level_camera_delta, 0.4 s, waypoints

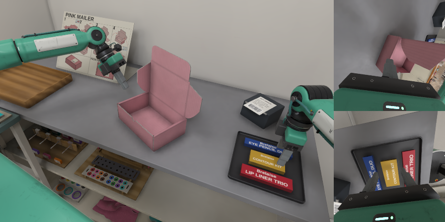R 384 508 460, 0 100 0, -38 0 -92, 66. L -148 460 751, 52 81 -28, 68 -59 -43, 0. Base. Camera 1423, 3 61 79, 100 -4 0

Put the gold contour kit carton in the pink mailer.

R492525501500501500500 L499500500500500500501 B500500500
